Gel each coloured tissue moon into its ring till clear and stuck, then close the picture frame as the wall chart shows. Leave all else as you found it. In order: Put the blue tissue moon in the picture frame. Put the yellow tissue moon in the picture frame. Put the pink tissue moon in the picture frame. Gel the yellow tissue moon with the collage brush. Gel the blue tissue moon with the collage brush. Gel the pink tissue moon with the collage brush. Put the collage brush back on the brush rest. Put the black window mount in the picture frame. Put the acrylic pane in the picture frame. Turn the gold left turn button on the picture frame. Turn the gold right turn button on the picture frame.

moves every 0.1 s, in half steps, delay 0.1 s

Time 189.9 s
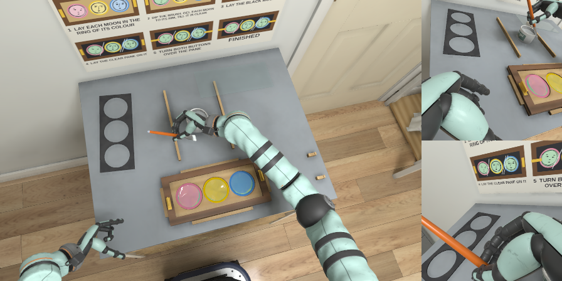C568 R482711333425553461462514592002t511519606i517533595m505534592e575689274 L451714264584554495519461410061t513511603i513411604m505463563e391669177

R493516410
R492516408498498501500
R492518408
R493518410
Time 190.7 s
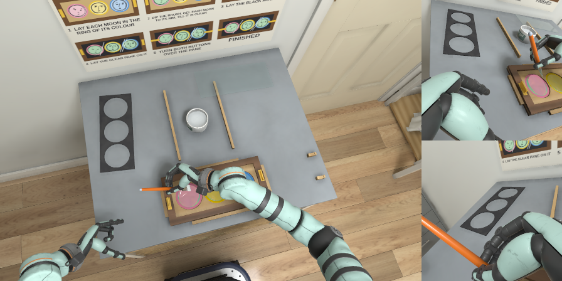C568 R479719299425552460462514591002t511519606i517533595m505534592e584705258 L451713264584554495519461410061t513511603i513411604m505463563e392669177

R500502482500498500500
hold
hold
hold
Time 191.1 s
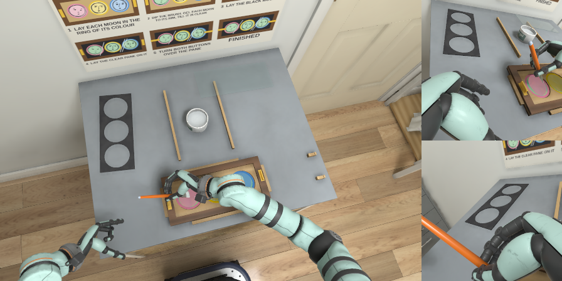C568 R478719295425552460461515591002t511519606i517533595m505534592e584707256 L451713264584554495519461410061t513511603i513411604m505463563e391669177

hold
hold
R502498499
hold
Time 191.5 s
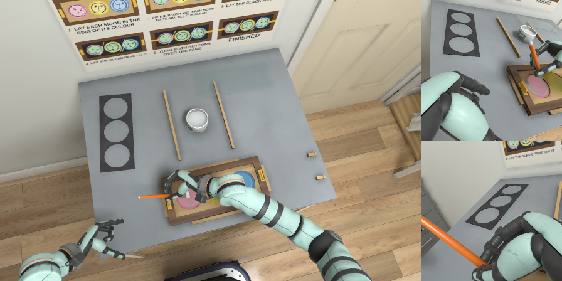C568 R478720295425552460461515591002t511519606i517533595m505534592e584706256 L451713264584554495519461410061t513511603i513411604m505463563e391669177

hold
hold
hold
hold
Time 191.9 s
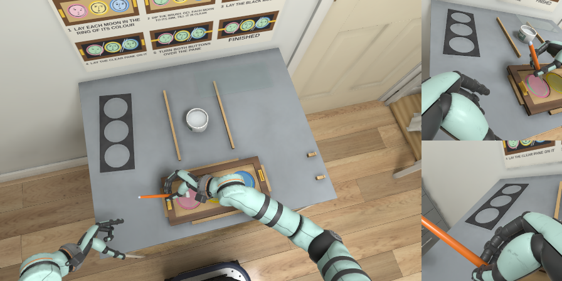C568 R478720295425552460461515591002t511519606i517533595m505534592e584706256 L451713264584554495519461410061t513511603i513411604m505463563e391669177

hold
hold
hold
hold
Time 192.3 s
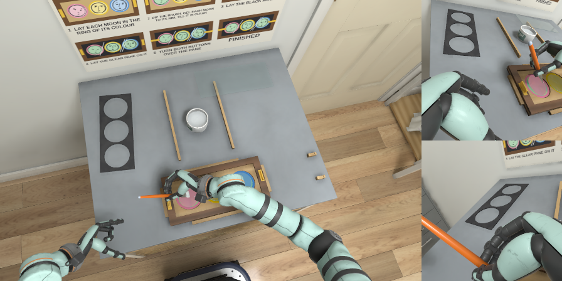C568 R478720295425552460461515591002t511519606i517533595m505534592e584706256 L451713264584554495519461410061t513511603i513411604m505463563e391669177

hold
hold
hold
hold
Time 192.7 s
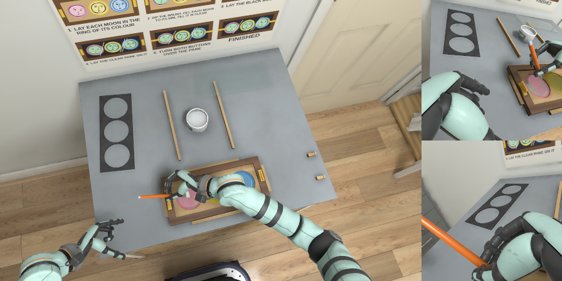C568 R478720295425552460461515591002t511519606i517533595m505534592e584706256 L451713264584554495519461410061t513511603i513411604m505463563e391669177

hold
hold
hold
hold
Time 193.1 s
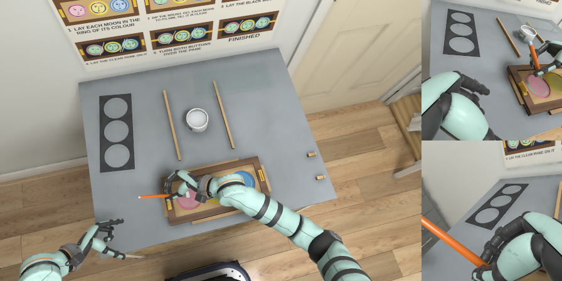C568 R478720295425552460461515591002t511519606i517533595m505534592e584706256 L451713264584554495519461410061t513511603i513411604m505463563e391669177

hold
hold
hold
hold
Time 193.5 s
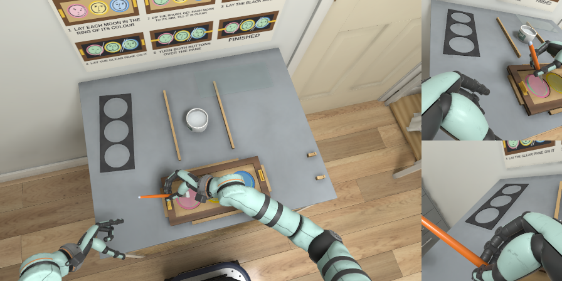C568 R478720295425552460461515591002t511519606i517533595m505534592e584706256 L451713264584554495519461410061t513511603i513411604m505463563e391669177

hold
hold
hold
hold
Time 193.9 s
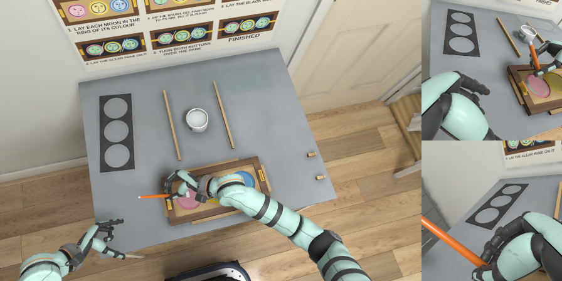C568 R478720295425552460461515591002t511519606i517533595m505534592e584706256 L451713264584554495519461410061t513511603i513411604m505463563e391669177

hold
hold
hold
hold
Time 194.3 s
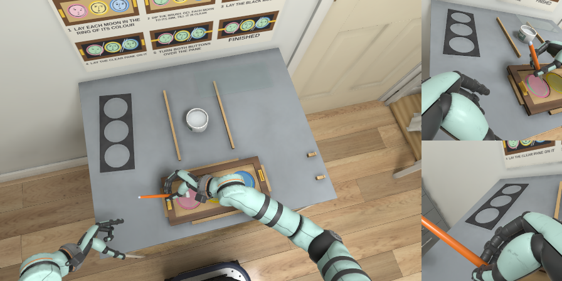C568 R478720295425552460461515591002t511519606i517533595m505534592e584706256 L451713264584554495519461410061t513511603i513411604m505463563e391669177

hold
hold
hold
hold
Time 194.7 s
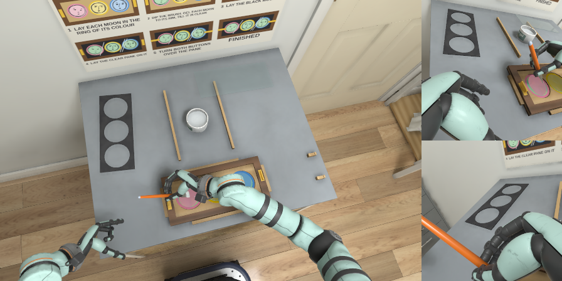C568 R478720295425552460461515591002t511519606i517533595m505534592e584706256 L451713264584554495519461410061t513511603i513411604m505463563e391669177

hold
hold
hold
hold
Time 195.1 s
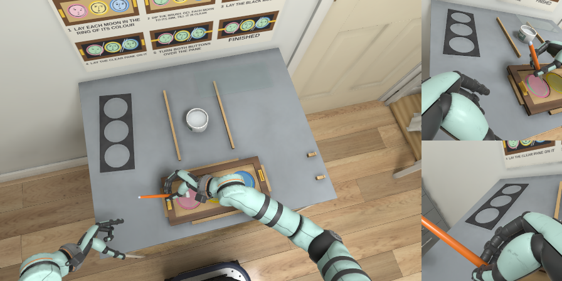C568 R478720295425552460461515591002t511519606i517533595m505534592e584706256 L451713264584554495519461410061t513511603i513411604m505463563e391669177

hold
hold
hold
hold
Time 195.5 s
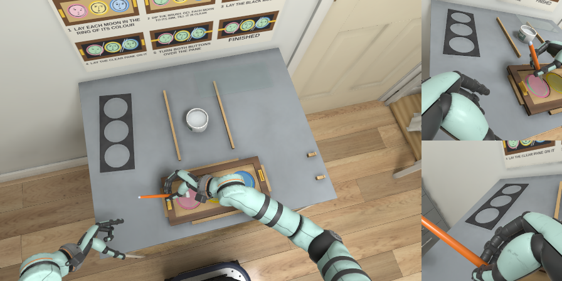C568 R478720295425552460461515591002t511519606i517533595m505534592e584706256 L451713264584554495519461410061t513511603i513411604m505463563e391669177

hold
hold
hold
hold
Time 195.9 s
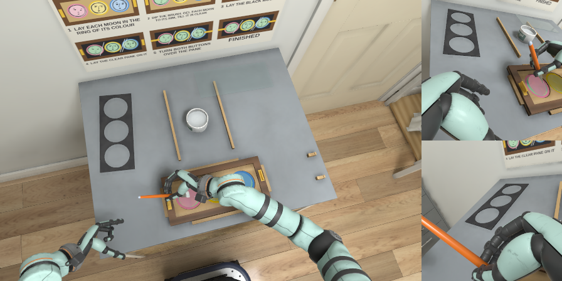C568 R478720295425552460461515591002t511519606i517533595m505534592e584706256 L451713264584554495519461410061t513511603i513411604m505463563e391669177

hold
hold
hold
hold
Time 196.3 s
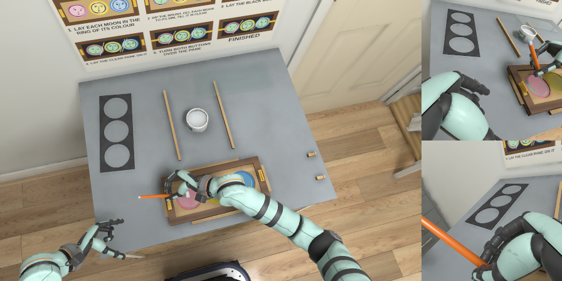C568 R478720295425552460461515591002t511519606i517533595m505534592e584706256 L451713264584554495519461410061t513511603i513411604m505463563e391669177

R502500499
R504508498498502501500
R506516499
R506520499498502501500
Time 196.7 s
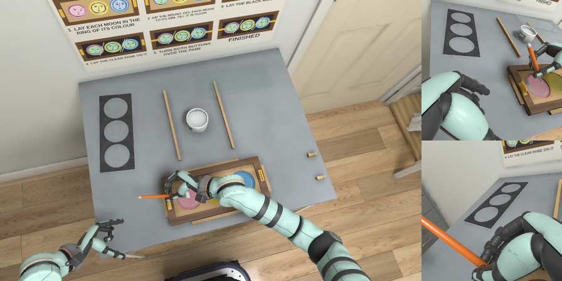C568 R478722296424552460462515591002t511519606i517533595m505534592e584707255 L451713264584554495519461410061t513511603i513411604m505463563e391669177

R504520500
R504510500498500501500
hold
hold
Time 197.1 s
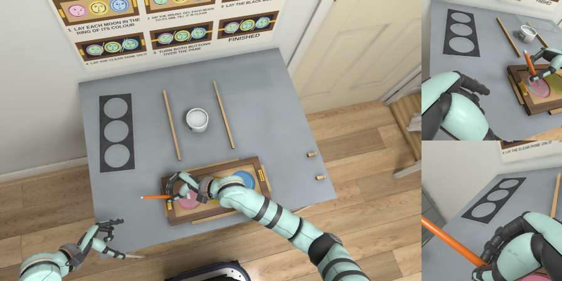C568 R479725296424551459462516591002t511519606i517533595m505534592e585708254 L451713264584554495519461410061t513511603i513411604m505463563e391669177

hold
hold
hold
hold
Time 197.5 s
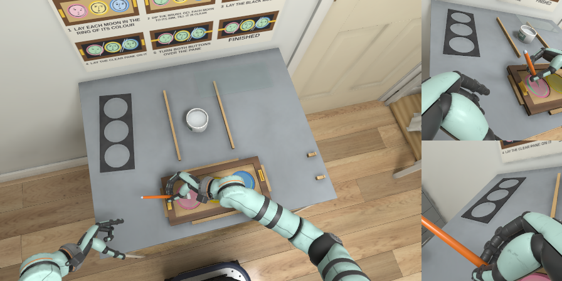C568 R479725296424551459462516591002t511519606i517533595m505534592e585708254 L451713264584554495519461410061t513511603i513411604m505463563e391669177

hold
hold
hold
hold
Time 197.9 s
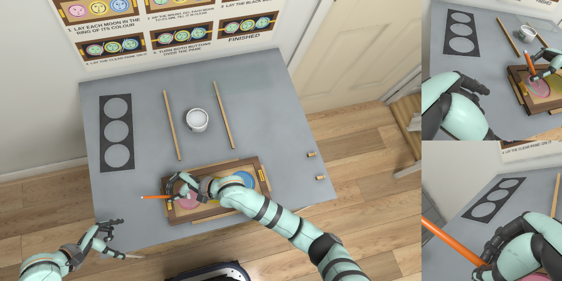C568 R479725296424551459462516591002t511519606i517533595m505534592e585708254 L451713264584554495519461410061t513511603i513411604m505463563e391669177

hold
hold
hold
hold
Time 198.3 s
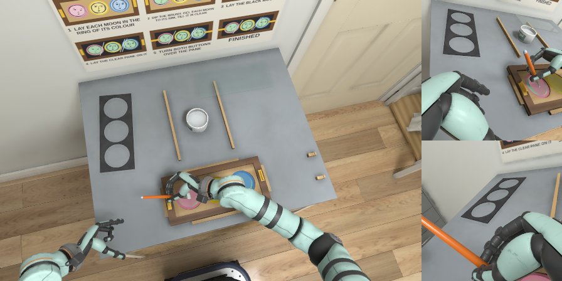C568 R479725296424551459462516591002t511519606i517533595m505534592e585708254 L451713264584554495519461410061t513511603i513411604m505463563e391669177

hold
hold
R502500499
hold
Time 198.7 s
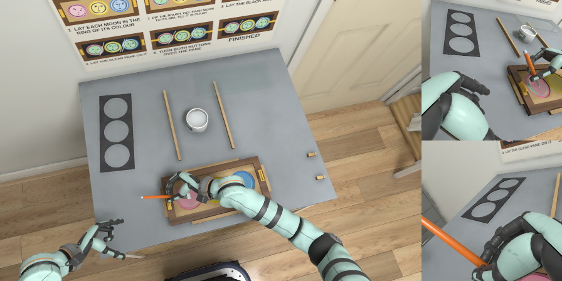C568 R479725296424551459462516591002t511519606i517533595m505534592e585708254 L451713264584554495519461410061t513511603i513411604m505463563e391669177

hold
R501498497
hold
hold
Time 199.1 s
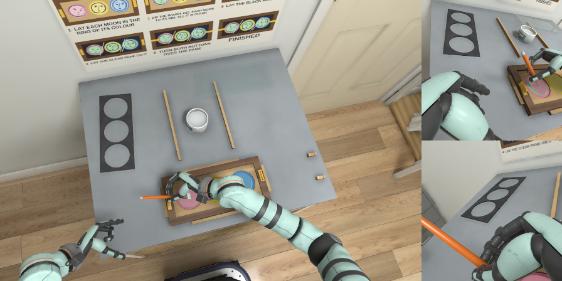C568 R479725296424551459462516591002t511519606i517533595m505534592e585708254 L451713264584554495519461410061t513511603i513411604m505463563e391669177

R502496499
hold
hold
hold
